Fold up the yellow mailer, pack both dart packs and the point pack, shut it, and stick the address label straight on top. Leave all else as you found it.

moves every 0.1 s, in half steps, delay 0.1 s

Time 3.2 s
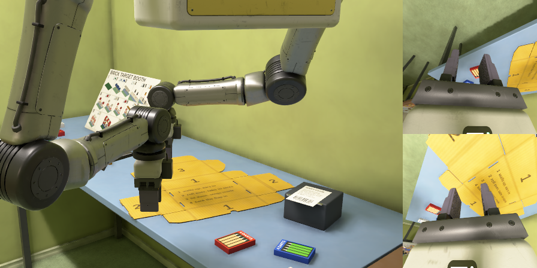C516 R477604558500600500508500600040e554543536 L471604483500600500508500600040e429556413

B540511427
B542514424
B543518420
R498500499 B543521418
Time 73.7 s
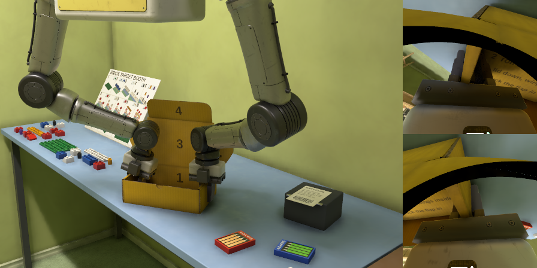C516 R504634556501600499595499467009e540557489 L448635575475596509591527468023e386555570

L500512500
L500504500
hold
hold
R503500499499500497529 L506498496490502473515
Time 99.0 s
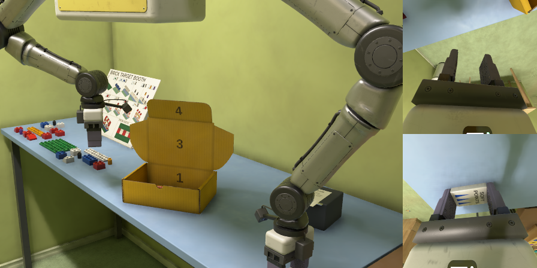C516 R544636459500600500578500562059e577518440 L419599578499600500519500402043e350516599

hold
R500458500
R499418502
R499404506
R490410517500496500500
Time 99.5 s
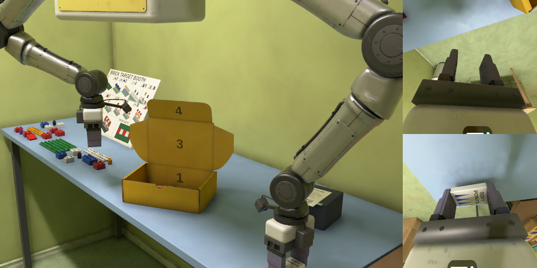C516 R544625459500600500578500562059e582508437 L420599578499600500519500402043e350516599

R475420539502492501500
R462434557502490501500
R450456578500486500500e504524524
R442476592499484502500e497552539
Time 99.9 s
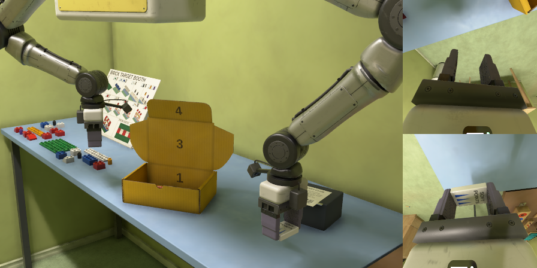C516 R538609468500600500574500567059e584504438 L420599578499600500519500402043e350516599

R436492600499484502500e486574549
R434498599500484500500e478584556
R435500602500484500500
R437500601500484500500
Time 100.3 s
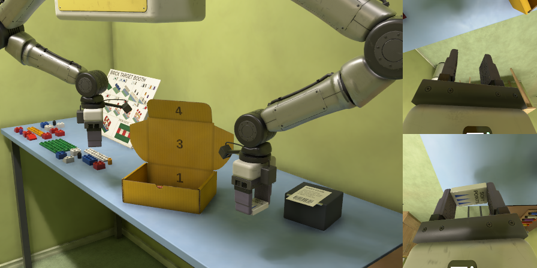C516 R524607489500600500566500575059e580521450 L419599578499600500519500402043e350516599

R436500600500484500500
R436502600502484501500
R436502600502484501500
R436500600500484500500e456560599
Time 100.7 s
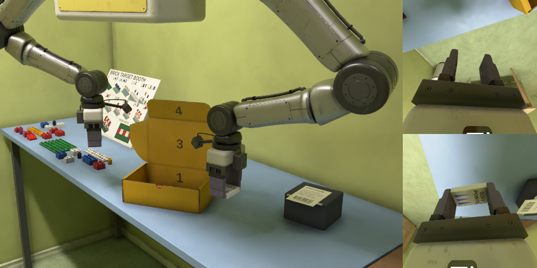C516 R510607511500600500556500583059e572538467 L419599578499600500519500402043e350516599

R436500600500484500500e454552604
R437500601500484500500
R436500598500484500500
R436500600500484500500
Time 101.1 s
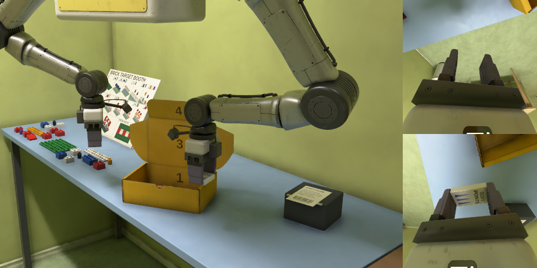C516 R496608533500600500545500589059e561548490 L419599578499600500519500402043e350516599

R436504598500484500500
R437510596502486501500
R441522594502490501500
R447530586500494500500
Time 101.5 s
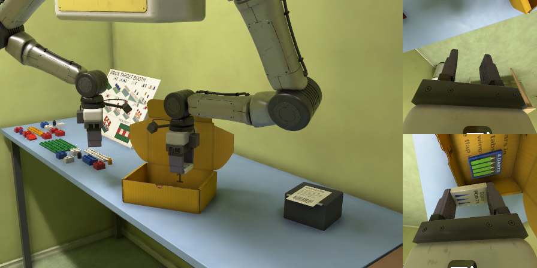C516 R482609554500600500535500594059e546552509 L419599578499600500519500402043e350516599

R466522553
hold
hold
hold
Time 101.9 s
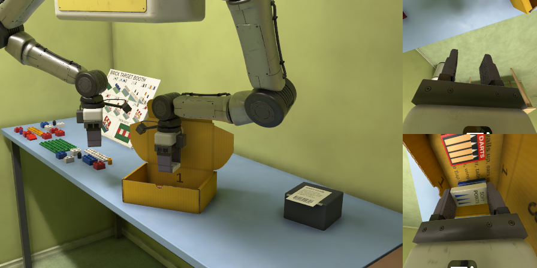C516 R477613564500600500533500594059e540552515 L419599578499600500519500402043e350516599

R500538500
R500576500500498500500
R499590497
R500584500
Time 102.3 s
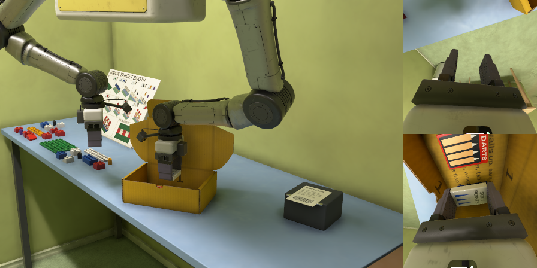C516 R477624564500600499532501595059e536554514 L419599578499600500519500402043e350516599

R500560500
R502536501
R500518500
R500510500500500500510
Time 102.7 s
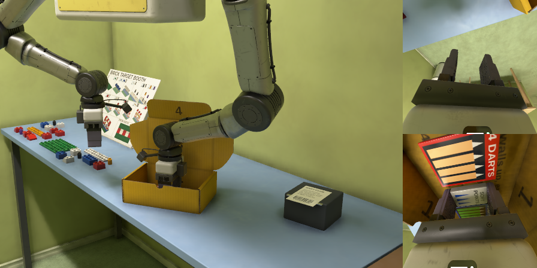C516 R477636564500600500532500595059e532555514 L419599578499600500519500402043e350516599

R500506500
hold
hold
hold
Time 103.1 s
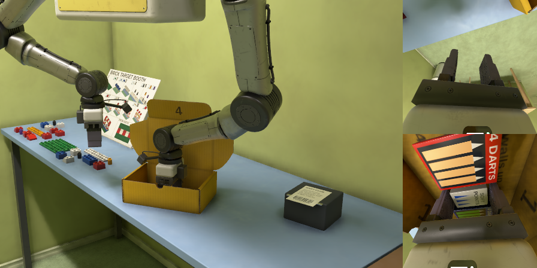C516 R477637564500600500532500595069e531555514 L419599578499600500519500402043e350516599

hold
R500460496e524494500 L514490504499506497496
R499424493e541492497 L528478506498512495500
R501410494500502500500e540490494 L536474508499512493500
R504414491500506500500e535492492 L534474507499512493500
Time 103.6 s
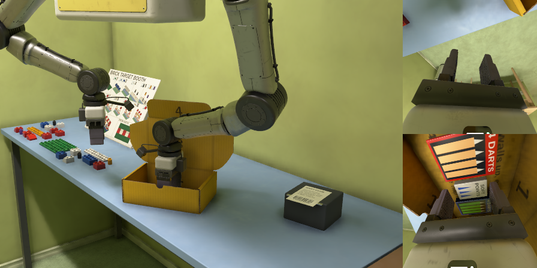C516 R477626563500600500533500595069e538554514 L423596579502600499514499401040e351517600

R518420484500516500500e538492480 L534474507498512490500
R539432478500530500500e542496467 L533474509498512490500
R556444471500546500500 L532474508499512493500
R569452466500556500500 L533476509499512493500
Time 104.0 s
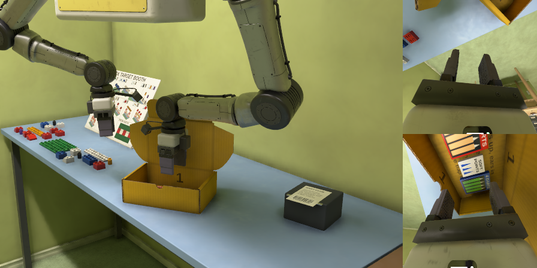C516 R482610559500600500548500588069e547553507 L430591581508600498504497400039e353517603

R580456462498562499500 L533478509498512490500
R582456466500560500471 L532480513498514490500
R580454476503542504500 L527482517498514490500
R576450489504518506500 L527484522498516490500
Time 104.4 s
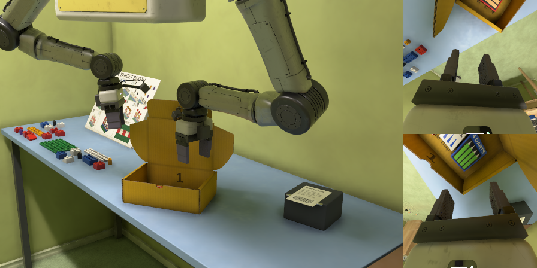C516 R498600552499600501580500560069e557550491 L437586584514599495494496400039e355517606

R571444509506486511500 L524488524499516488500
R562440527510458516500 L522492528499516488500
R557446544513444519500 L521494530499518488500
R549458556514440522500 L520494533500520487500
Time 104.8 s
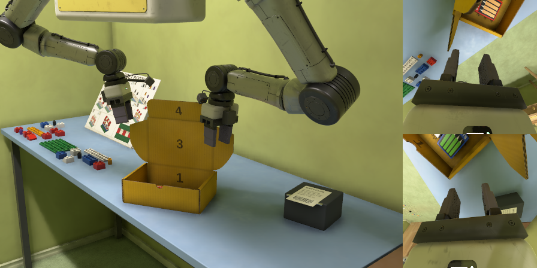C516 R513588555489599506569504573040e573540490 L443583589521597492482496402039e357514609

R539474571518442524500 L516498536500520487500
R530486578518450524500 L514500535500520487500
R517494552513470515500 L510500522
hold
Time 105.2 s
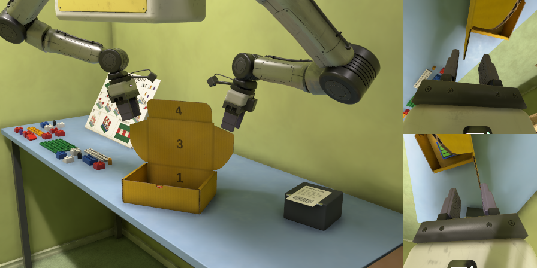C516 R521582570470595509535502594040e579533497 L446583596529595488467498406039e357511612

R499502497500498500500 L499500497500500500500
hold
R499504502500500500486 L500502500500500500486
R492520503 L503518499
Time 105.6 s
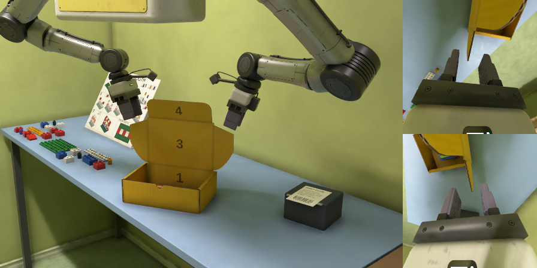C516 R521583570469594510533501594040e579533497 L446583597529595488467498406039e357511612

R486538507498500499473 L506536496498500499473
R483548508 L511544496
R484546506500500500460 L513544495500500500461
R488538503500504500500 L512538493501496498500
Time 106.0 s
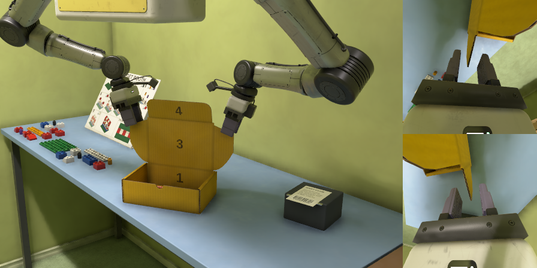C516 R519589572469595509533502594031e576535499 L448589596530595487467497406030e359515611

R491528500500506500500 L510528493500494500500
R494514499500504500500 L504514497502494501500
R498504499501508498500 L501504498502492501500
R493502486504540497500 L499504484503462499500
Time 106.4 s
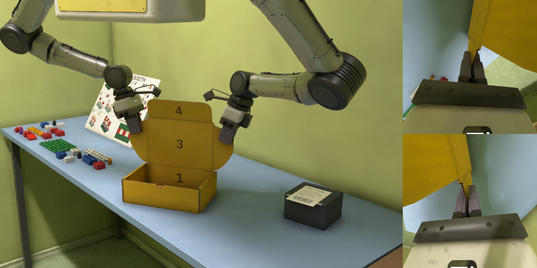C516 R517595572469595510536502593002e573538498 L450595595530595489471498404002e361520609

R483504474506576496500 L496504471505426498500
R475504468505598498500 L501504461505402498500
R472504476502608501500 L508506464501390498500
R469504486499612502500 L516504470498386499500
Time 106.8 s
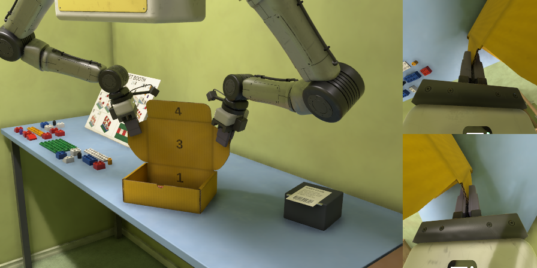C516 R514595567482594528581498558002e563547483 L449595589532594511527502404002e357530591

R466504493499610502500 L520504472498390499500e535582382
R468502498499604502500 L524504478498396499500e551576387
R471502502499592502500 L523504484498408499500
R482502505499564502500 L518504491498438499500
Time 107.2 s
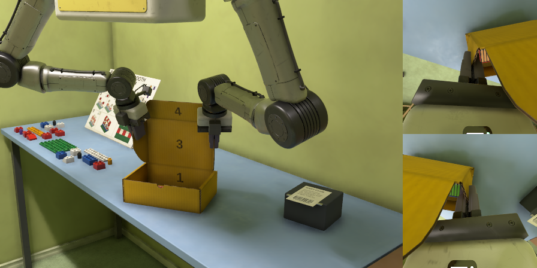C516 R507596566506594534599500483002e538557477 L453595584516594531588501452002e366546567

R489504499503534499500 L508506493503468499500
R491518481526514492500 L497518479525486490500
R487530461551504482500 L486532463551494482500e473488434
R484540449560502480500 L482540449560498480500e475486431
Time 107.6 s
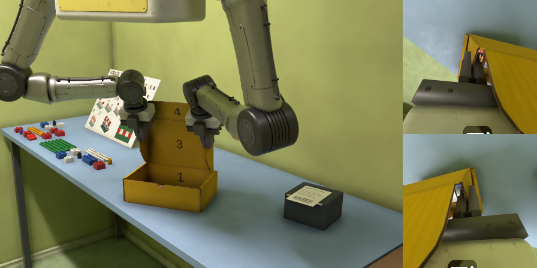C516 R505597565516590540592501461002e532558473 L455596583512590542596499473002e368548559

R487542456558502479500e480480416 L482544458558500481500e490492440
R491538467553500481500 L486542469552500483500e505498452
R493536472545500484500 L489538473545500484500e516506466
R496530480537500486500 L491532481537498486500
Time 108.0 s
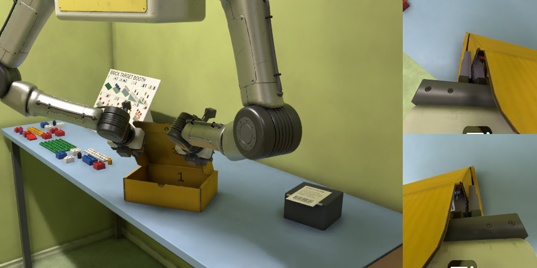C516 R501606555529557577593504462002e527554452 L452605573525557578596497472002e366546544

R497524488528500491500 L494524489527498489516
R498512495515502496500 L498514495514500493500
hold
hold
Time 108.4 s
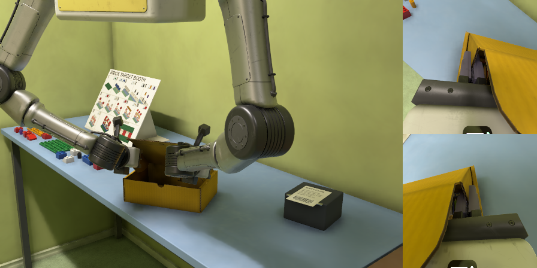C516 R500610553532541585593505463002e525554452 L451610570528541587596495471004e369548542

hold
hold
L498500495
L488500464
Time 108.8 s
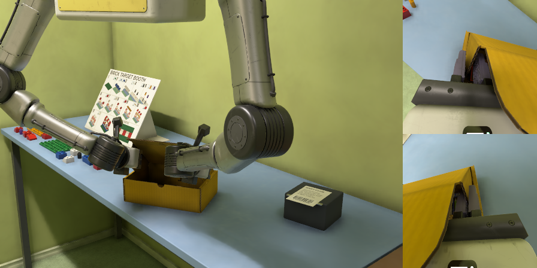C516 R500610553532541585593505463002e524554452 L451610570528541587596495471018e369548542

L477500436
L482500449
hold
L500500500
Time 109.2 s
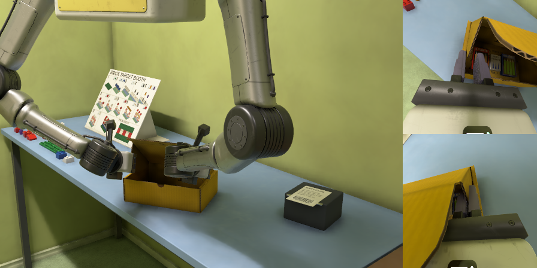C516 R500610553532541585593505463002e524554452 L447610561528541587596495471018e368546538

hold
hold
hold
L460488495485516526540
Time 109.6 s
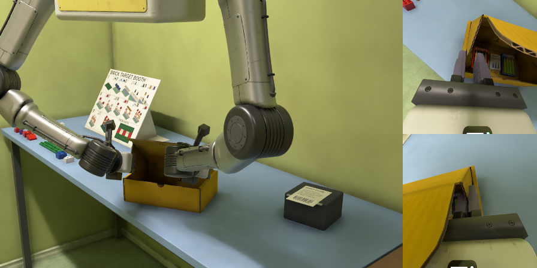C516 R500610553532542585593505463002e524554452 L447610561528541587596495471018e368546538

L425476489469532552540e408442541
L417476503459542560540e406436569
L442482524454544556540e431446591
L469488543454544547540e458460613
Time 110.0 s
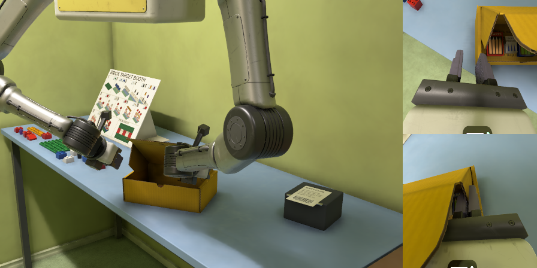C516 R500610553532542585593505463002e524554452 L434606561527570566583517448036e350534551

R502500501 L486492553453542540540e485472627
L492494560451542539540
L494494561451542539536
L495496564453544535500
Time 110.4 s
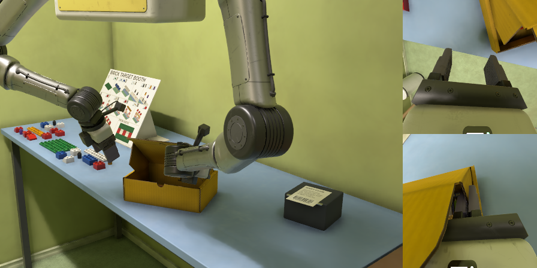C516 R500610553532542585593505463002e524554452 L430604572517594529556515418072e349528579

L505496569452546531500
L515496576452548526500
L533498581454550518500
L546500581455552512500
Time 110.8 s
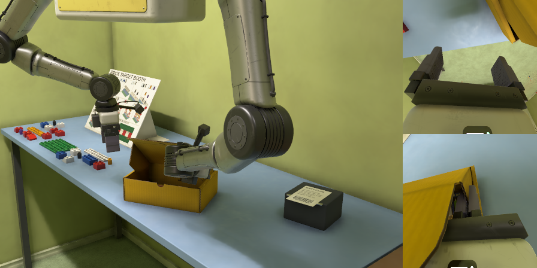C516 R500610553532542585593505462002e524554452 L432603587499600492522492403094e359525601

L558502569455550506500
L565504550454546503500
L576506522453538502500
L588508497453530500500
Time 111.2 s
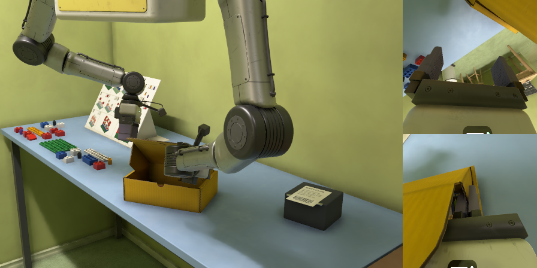C516 R500610553532542585593505462002e524554452 L444603601487591461489460409094e378532611

L595512476455524501500
L596512465459518503500
L595510456467512504500
L594510451473506505500
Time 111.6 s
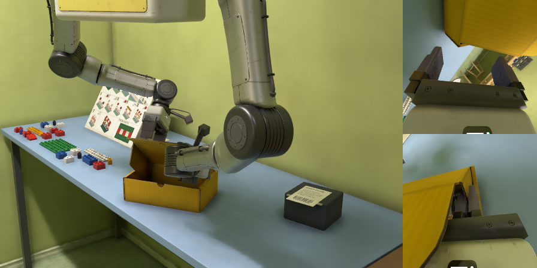C516 R500610553532542585593505462002e524554452 L465606595477574437476433430094e404542610

L594510451477502507500
L583510450481500507500
L542518453
L502530459503500499500
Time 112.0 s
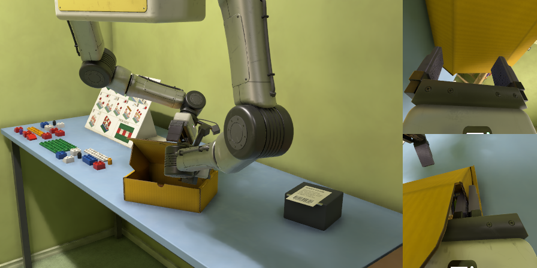C516 R501610553532542585593505462002e524554452 L484608584473562426478421442094e423547604

L483532466508500497500
R500500500502500501516 L489522473508500497500
L493512486
L497504496
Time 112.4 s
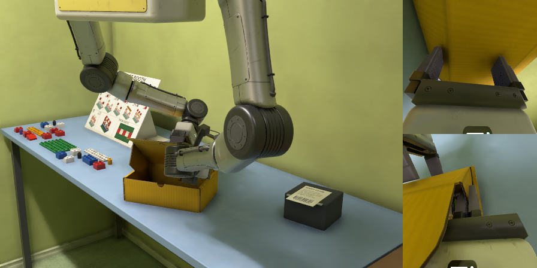C516 R500610553532541585593505463002e525554452 L481613578474565429477424439094e420549601

hold
hold
hold
R496500494
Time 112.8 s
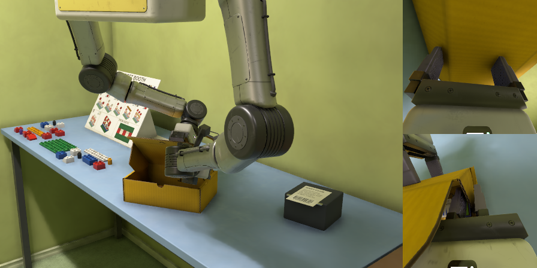C516 R501610553532541585593505463018e525554452 L481613578474565429477424439094e420549601

R488500470
R480496444498498499500
R473482426495496497500
R469466424488496497482
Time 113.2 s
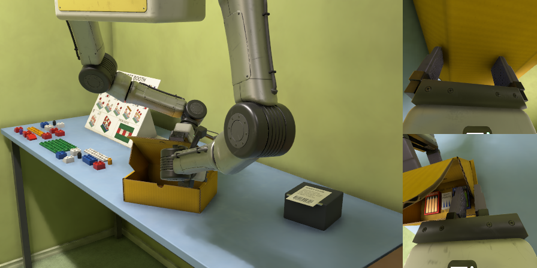C516 R497608543531542585593504464018e525551444 L481613578474565429477424439094e420549601

R467454429483496499500
R465448442481496502500
R461440460478498505500e490476460
R457434478474500508500e480486473
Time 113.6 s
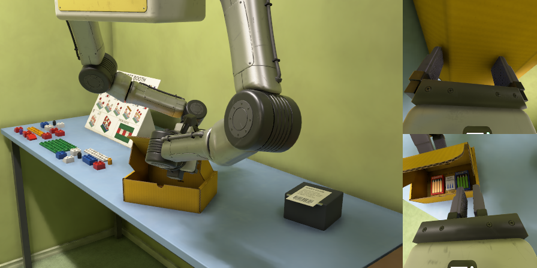C516 R490599531529553580594500466010e524545435 L481613578474565429477424439094e420549601

R453432500473500510500e465498490
R452436517476500509500
R451442534479500508500
R447452543481500507500
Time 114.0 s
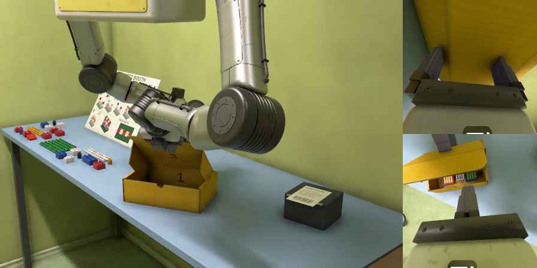C516 R479583533524570567594500466000e512546434 L481613578474565429477424439094e420549601

R443470551484500506500
R447488548489500504500e438524553
R469498528495500502500
hold
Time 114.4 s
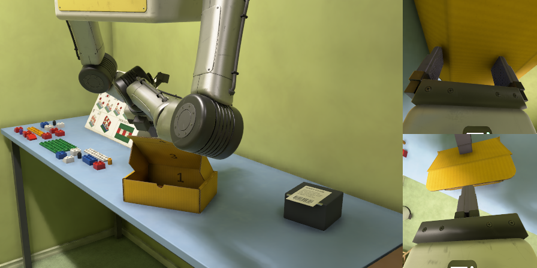C516 R468579542522576561594500466000e499550443 L481613578474565429477424439094e420548601

hold
hold
hold
R500492504
R503486508
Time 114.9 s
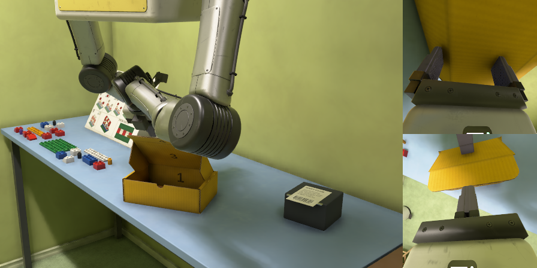C516 R469579542522576561594500466000e499550443 L481613578474565429477424439094e420548601

R506502516 L499502497497500501500
R509522524 L499502497492500503500
R509528524 L499502497
R508524517
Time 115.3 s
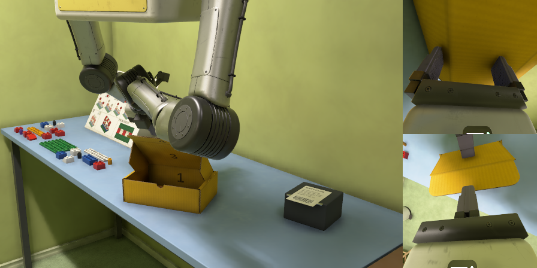C516 R470580545522576561594500466000e499551446 L481614577473563427478422441094e421549601

R503522508
R501526503
R499532497503500499500
R500540496
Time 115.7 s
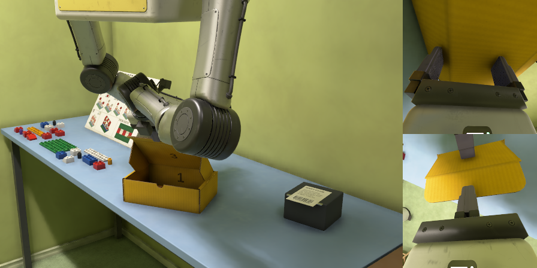C516 R470585547522577561594500466000e500552447 L481614578473562427478422442094e421549601

R500546496505500498500
R501548498505500498500e515506505
R504548502505500498500 L499500493505500498500
R504548506505500498500 L500498491511498496500
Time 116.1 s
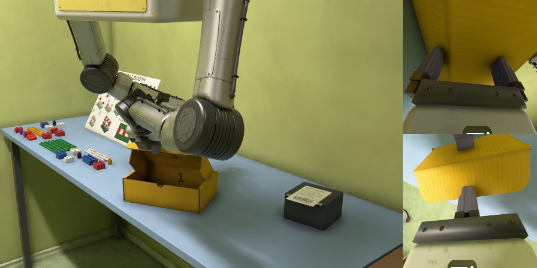C516 R470595545522574563594500466000e503553447 L481614577473563427478422441094e420549601

R506546511504500497500 L498500490511498496500
R508544517505500498500 L498502490511500496500
R508540517508500497500 L498506490513500495500
R506536511508500497500 L496508489519500493500
